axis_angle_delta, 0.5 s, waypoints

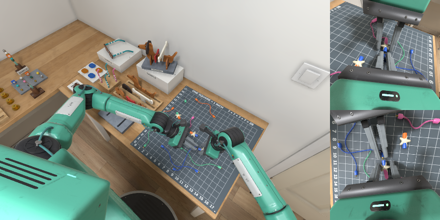R 522 -53 828, -10 37 -92, 97 26 0, 30. L 509 -16 830, 23 -80 -56, -96 -27 0, 9. Base. Camera 183 -135 1637, 41 37 -83, 63 -77 -3

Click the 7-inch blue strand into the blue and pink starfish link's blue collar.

right position: -0.1 0.4 0.0; rotation: 0.95 0.32 0.07 0.7; gripper: 0.0
left position: 0.3 -1.0 0.0; rotation: -0.90 0.29 0.33 0.3; gripper: 0.0
base: 0.0 0.0 0.0
